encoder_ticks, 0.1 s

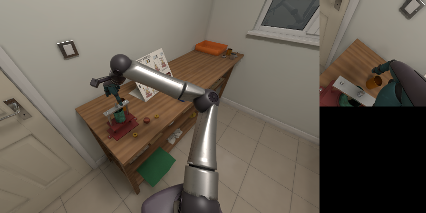R joints 27 65 111 85 -85 80 31, 561 229 241, 0 0 -100, 84 55 0, 96, tips 15 -12 123, 23 101 126, 6 106 125, -10 40 66, -22 39 59. Torso joints 619. Base. Camera 23 132 650, 70 -19 -68, -26 -97 0
2358,2789,3312,3009,1075,2956,2406,96,15,-12,123,23,101,126,6,106,125,-10,40,66,-22,39,59,619,0,0,2048

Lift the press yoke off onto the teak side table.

2360,2793,3308,3017,1073,2951,2409,78,15,2,124,24,92,125,6,93,125,-10,39,66,-21,39,60,619,0,0,2048
